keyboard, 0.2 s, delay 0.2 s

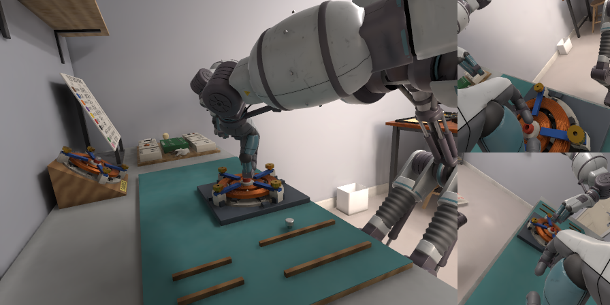R -44 189 984, 1 100 -1, 33 -1 -94, 17, tips 24 32 133, 25 84 135, 9 54 92. L 37 225 635, 0 100 0, -18 0 -98, 14, tips 24 -34 133, 26 -82 135, 9 -54 93. Base. Camera 313, -2 25 97, 100 9 0

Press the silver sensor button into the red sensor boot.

R> x1 L> d17 s47 e11
